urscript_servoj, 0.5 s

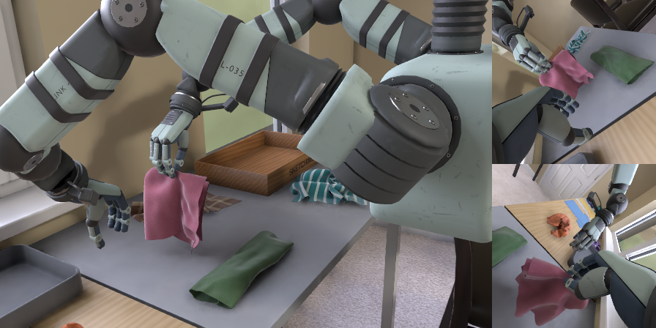R joints 124 1 35 77 -10 -38 -64, 530 70 920, 1 4 -100, 3 100 4, 0, tips 14 38 102, 18 50 105, 4 48 104, -10 44 102. L joints 125 15 -24 82 -66 -34 -64, 511 250 870, 1 -6 -100, -17 98 -6, 40, tips 13 -13 104, 18 -66 105, 3 -66 105, -10 -66 102. Torso joints 643. Base. Camera -79 681 1223, 55 -77 -33, -82 -57 -4
servoj([2.1678, 0.0239, 0.6079, 1.3433, -0.1771, -0.6598, -1.1250]) # right
rq_move(255) # right
set_thumb([0.014, 0.038, 0.102]) # right
set_index([0.018, 0.050, 0.105]) # right
set_middle([0.004, 0.048, 0.104]) # right
set_ring([-0.010, 0.044, 0.102]) # right
servoj([2.1888, 0.2685, -0.4168, 1.4288, -1.1491, -0.5981, -1.1085]) # left
rq_move(128) # left
set_thumb([0.013, -0.013, 0.104]) # left
set_index([0.018, -0.066, 0.105]) # left
set_middle([0.003, -0.066, 0.105]) # left
set_ring([-0.010, -0.066, 0.102]) # left
set_torso([0.643])
set_base([0.000, 0.000, 0.0000])

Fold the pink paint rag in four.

servoj([2.2287, 0.0511, 0.6098, 1.4260, -0.1798, -0.6500, -1.1199]) # right
set_thumb([0.016, 0.051, 0.095]) # right
set_index([0.017, 0.037, 0.100]) # right
set_middle([0.004, 0.044, 0.102]) # right
set_ring([-0.010, 0.045, 0.102]) # right
servoj([2.1881, 0.2690, -0.4165, 1.4277, -1.1490, -0.5983, -1.1083]) # left
set_base([0.000, 0.000, 0.0001])
